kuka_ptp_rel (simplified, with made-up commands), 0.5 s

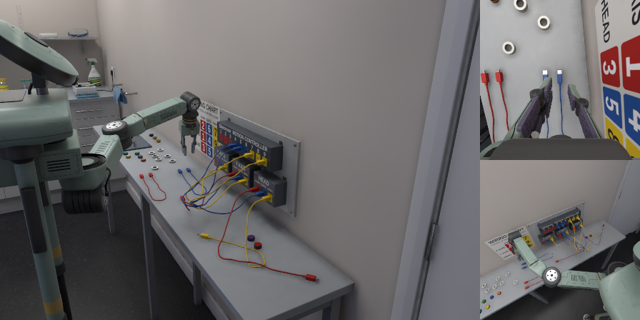R joints -73 101 83 55 99 97 112, 694 522 115, 2 26 -97, 100 -4 0, 28. Torso joints 597. Base. Camera 212 -1123 678, 39 86 -34, 91 -41 1

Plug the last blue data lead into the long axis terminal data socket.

PTP_REL {A1 -1.60, A2 -5.52, A3 1.40, A4 4.44, A5 3.49, A6 -3.46, A7 -4.46}
